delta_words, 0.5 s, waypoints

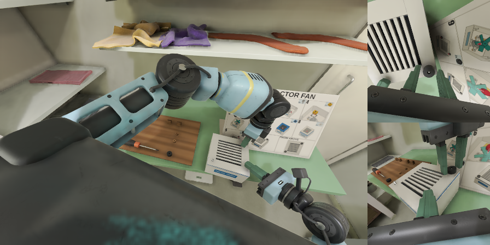R 248 457 192, -45 36 81, 87 0 49, 0. L 272 451 298, 0 100 0, 69 0 73, 36. Base. Camera 1418, 0 74 67, 100 0 0

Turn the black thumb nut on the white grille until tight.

R down 3 tipnear 1 L right 0 cw 2 close 21 B500500500
